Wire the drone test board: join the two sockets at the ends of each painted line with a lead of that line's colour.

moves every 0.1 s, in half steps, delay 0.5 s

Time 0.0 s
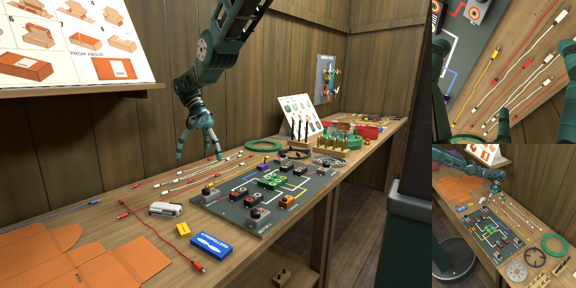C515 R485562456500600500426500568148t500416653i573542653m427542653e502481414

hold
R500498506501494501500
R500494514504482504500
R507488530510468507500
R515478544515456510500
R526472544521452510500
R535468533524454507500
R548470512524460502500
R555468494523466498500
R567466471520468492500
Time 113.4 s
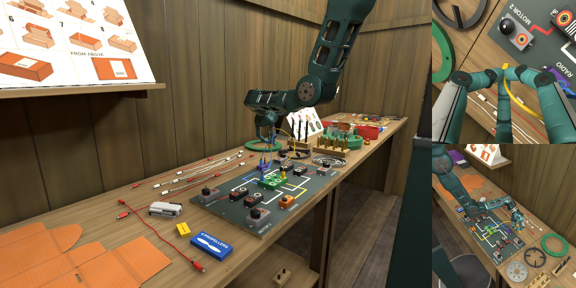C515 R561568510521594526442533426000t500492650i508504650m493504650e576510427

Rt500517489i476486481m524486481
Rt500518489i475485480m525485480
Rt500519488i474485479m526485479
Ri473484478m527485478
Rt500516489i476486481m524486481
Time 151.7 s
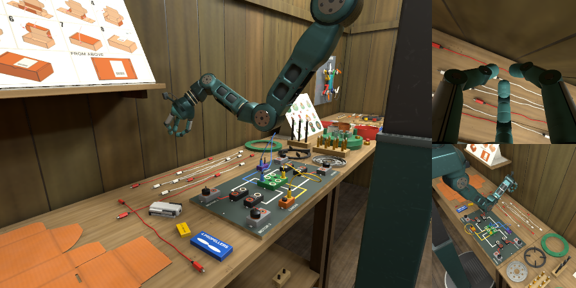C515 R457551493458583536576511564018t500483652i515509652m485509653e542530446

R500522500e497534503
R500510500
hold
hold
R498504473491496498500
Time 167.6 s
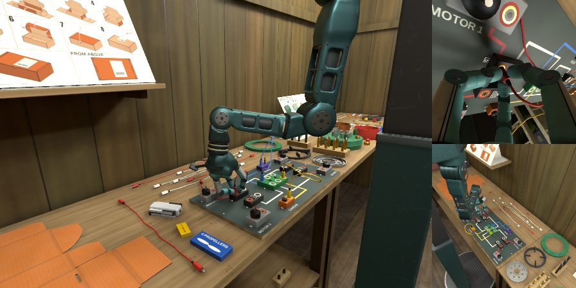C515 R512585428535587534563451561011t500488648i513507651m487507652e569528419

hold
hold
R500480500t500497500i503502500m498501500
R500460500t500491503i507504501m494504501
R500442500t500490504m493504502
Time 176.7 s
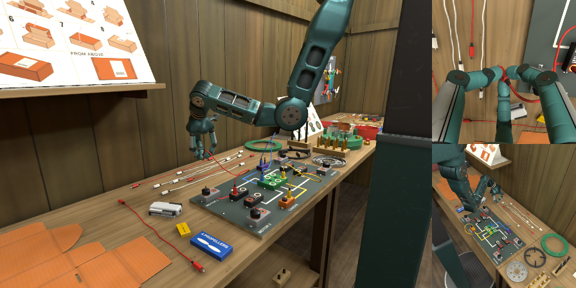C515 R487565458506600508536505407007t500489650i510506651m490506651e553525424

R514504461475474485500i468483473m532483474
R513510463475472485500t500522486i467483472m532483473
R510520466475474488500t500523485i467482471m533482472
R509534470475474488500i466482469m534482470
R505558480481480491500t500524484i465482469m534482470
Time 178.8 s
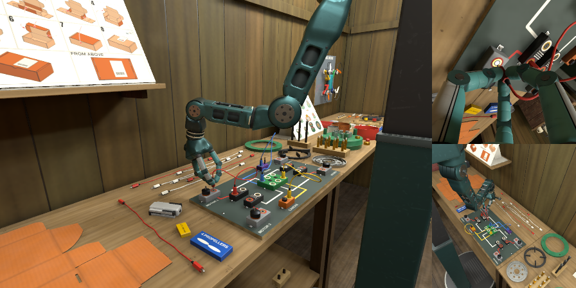C515 R495581436538588472572453449006t500489650i510506650m490506650e549523426

Ri464482467m536482467
Ri464482467m536482467
Rt500524484i464482467m536483467
Ri464482467m536483467
R501504499i464482467m536483467
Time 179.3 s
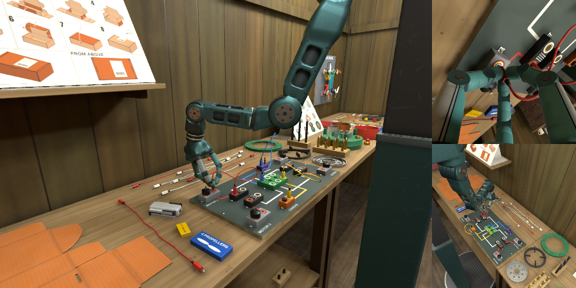C515 R495582436538589473572454448006t500489649i510506650m490506650e549523426

R501506499i464482467m536483467
R503510500i463482467m537483467
R503514500i463482467m537483467
R503518500i463482467m537483467
R501520499i463482466m537483467
R504522498i463482466m537483467
R504520498i463482467m537483467
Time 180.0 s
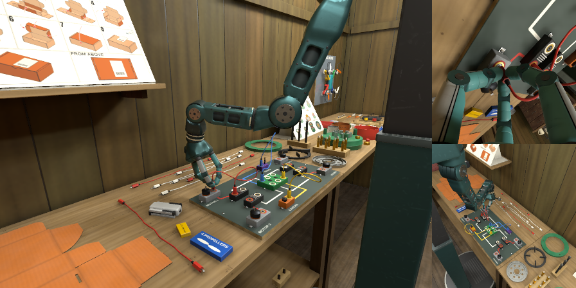C515 R495583436538589473572454448005t500490649i510506650m490506650e549523426

R506524497t500525482i466480468m534480468
hold
hold
hold
R501512499
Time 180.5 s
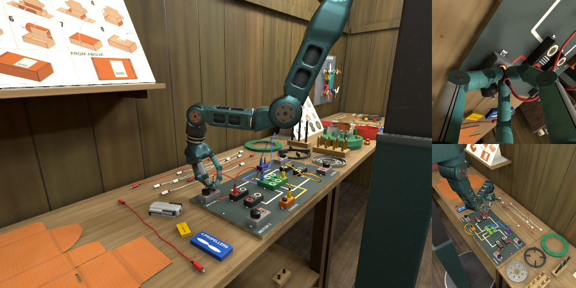C515 R495585436538589473572454448005t500490649i510506650m490506650e549523426

R500502500
R499500501
R499498501t500519488i472484478m528484478
Rt500507496i489494494m511494494
R500498500t500500499i499500500m501500500
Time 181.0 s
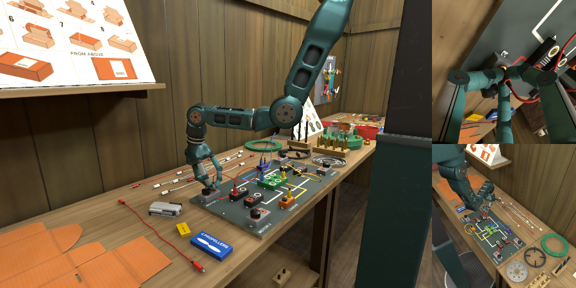C515 R495585436537589474572454448005t500491648i510506650m490506650e549523426

Rt500499500i501500500m499500500
Rt500500499
hold
hold
Ri499499499m501499499
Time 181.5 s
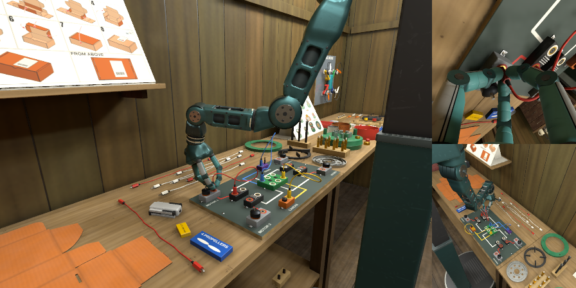C515 R495585436538589473572454448007t500489649i511506651m489506651e549524426

R500498500
R500494500t500502499i498499498m502499498
R500490500
R500486500
R500484500
Ri498499499m502499499
R500496500t500502499i499500500m501500500
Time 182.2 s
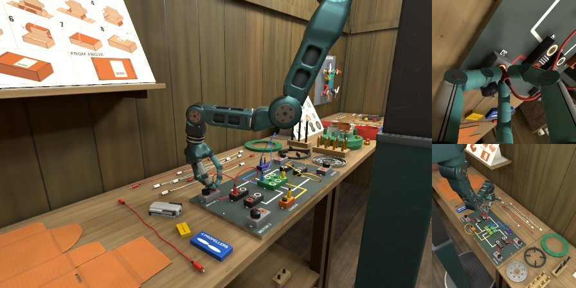C515 R495584436538589473572454448010t500488649i512507651m488507651e549524426

Ri500500501m500500501
hold
R500498500t500498500i503502501m497502501
R500480500t500495500i504502500m496502500
R500460500t500495501
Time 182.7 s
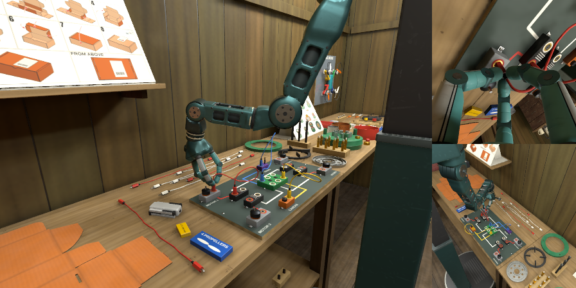C515 R495582436538589473572454448007t500489648i511506650m490506650e550524426

R500444500t500495503i505503501m495503501
R500434500t500494504i501501502m499501502
R501434499502500507500t500498504
R503434500504500517500t500499501i498499500m502499500
R504420498507500531500t500510496i487492493m513492493
R504398501510502542500t500503499i497498499m503498499
R507392504513510548500t500507497i492496496m508496496
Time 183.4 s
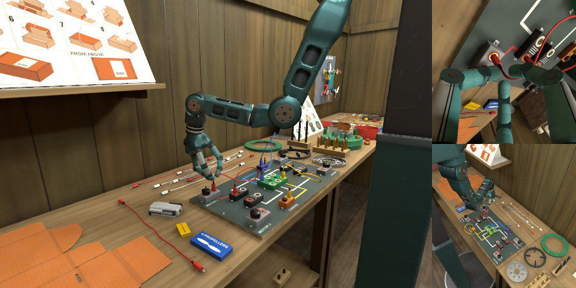C515 R495575436538589474572454448017t500484649i515509651m485509651e549523426

R510400512512522546500t500496503i507504504m493504504
R514428526509538538500
R516458542504550525500
R519486556501558514500
R521504566497560506500
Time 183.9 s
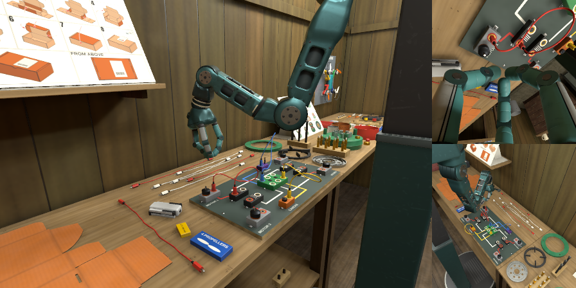C515 R494554436519596478579472446005t500487650i508505649m492505649e554525425

R524516571499562501500
R527524574499562499500
R528526575501560499500
R527526577501560499500
R527528580504562498500
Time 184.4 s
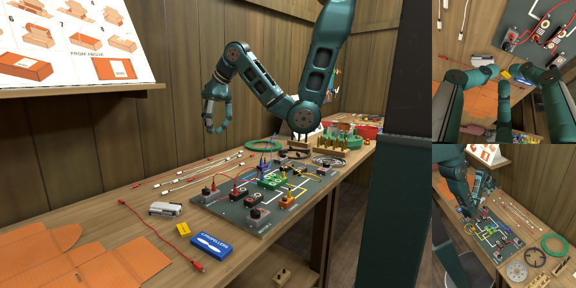C515 R497538444484598486560498420017t500483653i515509652m485508652e563527423

R527528582506562497500
R527528582508560497500
R529530584511560497500
R529532587514558494500
R529532589515558492500
